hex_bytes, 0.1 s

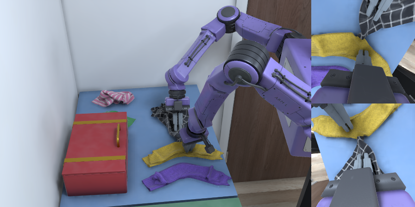R 75 858 1066, 1 91 -42, -100 0 -2, 9. L 109 871 957, -13 94 32, 93 1 36, 4. Base. Camera 890, -1 57 82, 100 2 0

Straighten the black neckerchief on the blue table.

7F18057F2800800800E83800800800800800800EC6800800800
